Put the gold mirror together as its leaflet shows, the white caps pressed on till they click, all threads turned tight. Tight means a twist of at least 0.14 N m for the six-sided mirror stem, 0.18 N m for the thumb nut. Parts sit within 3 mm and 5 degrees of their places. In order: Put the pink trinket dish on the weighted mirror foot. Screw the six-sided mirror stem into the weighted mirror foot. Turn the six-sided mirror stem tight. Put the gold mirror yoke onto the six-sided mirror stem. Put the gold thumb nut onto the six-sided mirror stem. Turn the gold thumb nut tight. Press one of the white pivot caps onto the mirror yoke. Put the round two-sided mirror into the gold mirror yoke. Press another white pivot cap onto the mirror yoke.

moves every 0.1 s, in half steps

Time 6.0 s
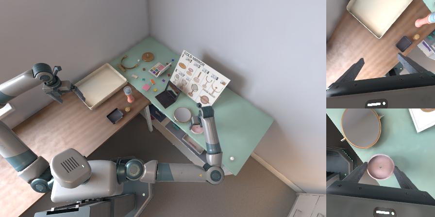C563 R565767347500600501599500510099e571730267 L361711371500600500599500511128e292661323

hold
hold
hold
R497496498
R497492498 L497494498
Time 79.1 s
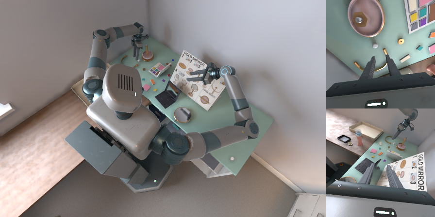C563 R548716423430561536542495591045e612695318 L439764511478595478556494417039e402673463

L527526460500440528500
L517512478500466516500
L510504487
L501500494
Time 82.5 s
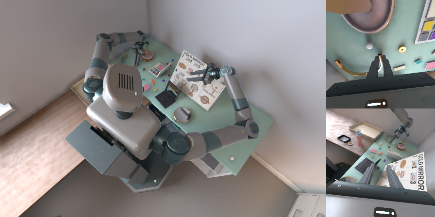C563 R548717423430561536541495591045e612695318 L439773504474593474572500431015e404679463

L499426497e492458502
L499444497
hold
hold
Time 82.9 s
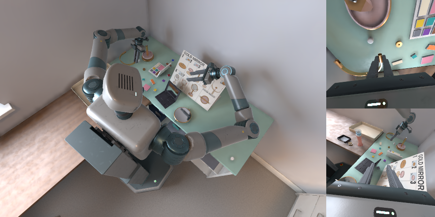C563 R548716423430561536541495591045e612695318 L439765504474593473572500431015e402673463

hold
hold
hold
R493496512500504500500 L507490499508498498500
R485494531502510501500 L516484504521496496500
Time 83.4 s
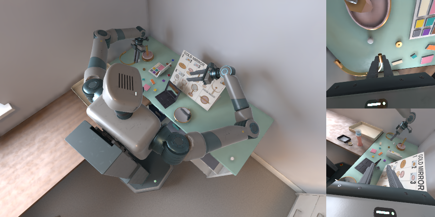C563 R548717424430561536542495591045e612695318 L440765504475593474572500431015e402673463

R472488567503518499500 L532474513541490489500
R460484595504526500500 L546462521559486480500
R450480617507532499500 L557448525571484471500
R447480626506536501500 L562434524577484465500
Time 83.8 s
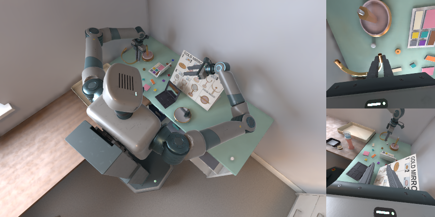C563 R542715437435560546553493585045e608695327 L446760508484599501577513438015e390667461

R444478632508538502500 L563412519575488460500
R446476637508540502500e453482595 L560390515575494457500e408476467
R445476639510540503500 L559368513574502454500e411480462
R445474639511540504500 L560356511573508452500e412492460
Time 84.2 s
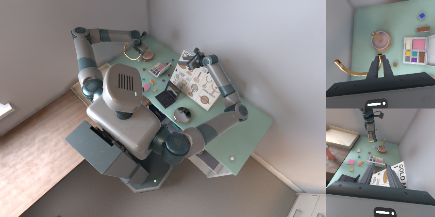C563 R533712460445558560570491571045e601692342 L456744512505590543584519449015e374663455

R443474638511540504500 L570356514569512447500e428506464
R443472638513540505500 L581362523562518443500e443512470
R443476638512540507500 L594378532555522439500
R446476637514540508500 L598394537548526440500
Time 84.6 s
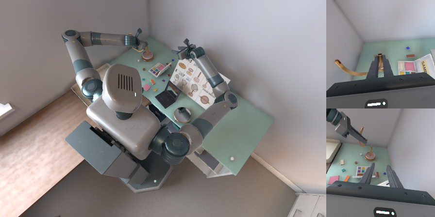C563 R524708483458553574584490554045e589690358 L468722515535563569585511448015e363664450

R446474637514538508500 L588428531538526448500
R447474635514538508500 L565462523529520461500
R448474634514538508500 L540492511517514478500
R448474629516538509500 L519510504
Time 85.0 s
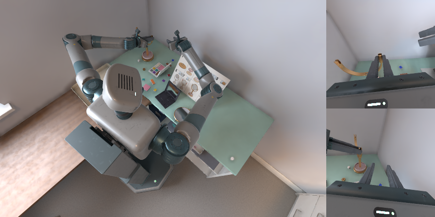C563 R516704507473546585593491535045e570691374 L480714520556539573579500439015e362670449

R450474626516536509500 L507512499
R452476618517534507500 L501508498503500499500
R460480595515528506500
R472486567511520504500
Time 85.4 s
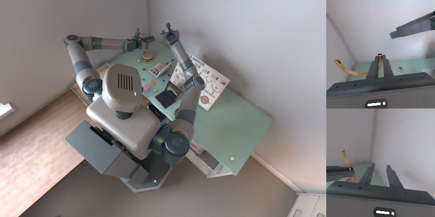C563 R508701527487538592598493517045e546689386 L481716520558537573578500438015e362671449

R485490535
hold
R502496501502504501500
hold
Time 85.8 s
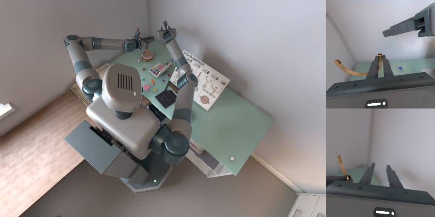C563 R506700532491535593599494512045e538687388 L481716520558537573578500438015e362671449

hold
hold
hold
hold
R502496492
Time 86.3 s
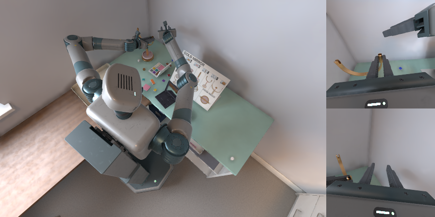C563 R506700532491535593599494511045e538688388 L481716520558537573578500438015e362671449

hold
hold
hold
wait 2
L500500500
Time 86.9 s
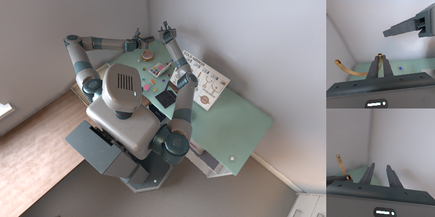C563 R506700532491535593599494511045e539688388 L481716520558537573578500438015e362671449

L499504502500498500500
L500508500
L499510497
L499510497
